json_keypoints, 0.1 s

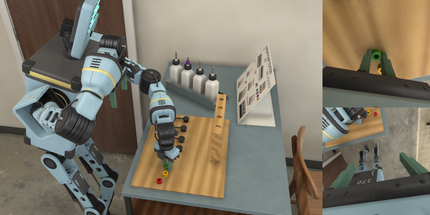R 318 -181 433, 0 0 -100, 0 -100 0, 110. L 479 -121 23, 0 0 -100, 86 -51 0, 23. Base. Camera 741 -1183 1172, -20 77 -60, 97 23 -4
{"right": {"points": [318.1, -181.1, 552.7, 317.8, -116.3, 432.6, 317.7, -246.3, 432.8]}, "left": {"points": [478.5, -121.1, 142.8, 497.0, -132.2, 22.9, 460.3, -110.5, 22.8]}, "base": [0.0, 0.0, 0.000]}

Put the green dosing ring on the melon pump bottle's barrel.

{"left": {"points": [478.4, -121.1, 146.8, 494.9, -131.0, 26.9, 462.4, -111.7, 26.8]}}
